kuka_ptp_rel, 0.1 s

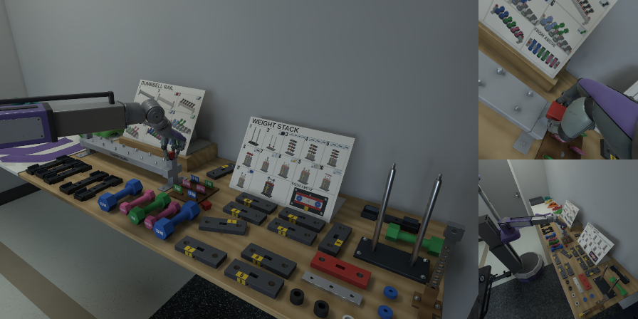R joints 26 88 177 16 -58 -26, 739 -274 127, -6 5 -100, 99 -8 -7, 20, tips 16 29 122, 24 65 123, 6 63 121, -8 30 68, -17 31 61. Torso joints 622. Base. Camera -146 -1029 630, 81 42 -41, 47 -88 2

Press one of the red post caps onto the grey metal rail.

PTP_REL {A1 -0.01, A2 -0.39, A3 0.7, A4 0.06, A5 0.37, A6 -0.11}
GRIP(5.4)
SET_thumb({thumb_x -1.8, thumb_y -1.8, thumb_z -0.1})
SET_little({little_x -0.1, little_y -0.1, little_z 1.0})
